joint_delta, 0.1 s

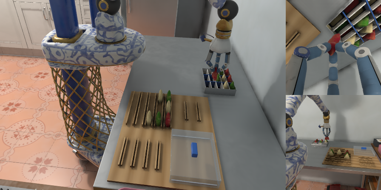R joints 9 44 -11 89 12 47 -44, 573 -141 141, 4 1 -100, 94 33 4, 10, tips 0 -14 146, 11 6 146, -11 6 146. Torso joints 580. Base. Camera 354 -1044 629, -10 80 -60, 99 13 2

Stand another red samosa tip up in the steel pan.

R475546507425505523537490t500504498i497497498m503498498 B500500500
